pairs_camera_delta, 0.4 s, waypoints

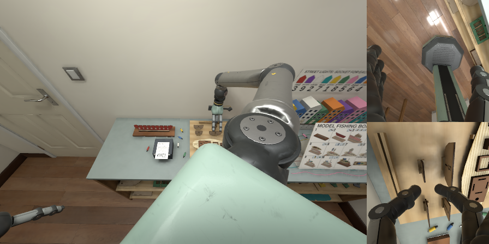R 223 -3 884, -1 77 64, -3 64 -77, 20, tips 0 -19 145, 23 102 129, 0 18 147, -23 102 129. L -435 314 338, 0 66 75, 63 -58 51, 126, tips 0 76 145, 23 -74 147, 0 -74 147, -23 -74 147. Base. Head -51 49. Camera 765, 0 -66 -75

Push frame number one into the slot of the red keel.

R: position x=+0 y=+20 z=+25 rotation rx=+0.1 ry=+0.7 rz=+0.0 grip=-9 thumb thumb_x=+0 thumb_y=+5 thumb_z=+0 index index_x=+0 index_y=+1 index_z=-1 middle middle_x=+0 middle_y=-5 middle_z=+0 ring ring_x=+0 ring_y=+0 ring_z=+0 | L: position x=+0 y=+0 z=+0 rotation rx=+0.1 ry=+0.0 rz=+0.0 | base forward=+0 left=+0 turn_left=+0.0 | head pan=+0.1 tilt=+0.0
